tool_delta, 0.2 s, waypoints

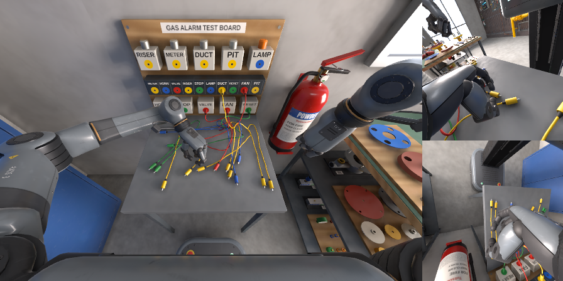R 308 326 279, 29 72 63, -63 64 -44, 7, tips 17 30 107, 25 63 109, 6 44 75, -13 40 67. L -65 480 295, -5 95 -31, -90 9 42, 7, tips 17 -30 107, 25 -63 109, 6 -44 75, -13 -41 67. Base. Head 0 50. Camera 1281, 0 76 65, 100 0 0

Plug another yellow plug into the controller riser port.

R500500500500500500501t500499500i500500500m500500499r500500500 L500503513500500501499t500500500i500500500m500500501r500500500 B500500500
